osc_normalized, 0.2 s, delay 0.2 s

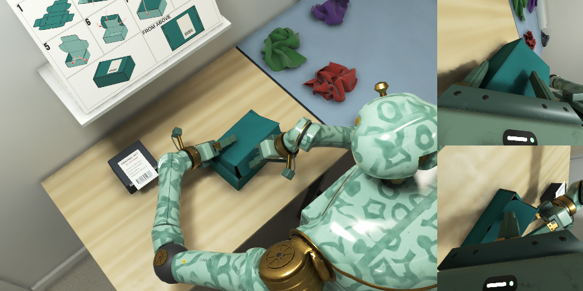R 379 41 118, 35 50 -79, 31 74 60, 0. L 510 55 87, 3 -91 -42, -55 -37 75, 89. Base. Camera 27 419 1253, 37 -27 -89, -63 -78 -3

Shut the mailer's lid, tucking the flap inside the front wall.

[-0.036, -0.004, -0.057, 0.000, 0.000, 0.000, 1.00, -0.016, 0.006, -0.018, 0.000, -0.094, -0.042, -0.50, 0.000, 0.000, 0.000]
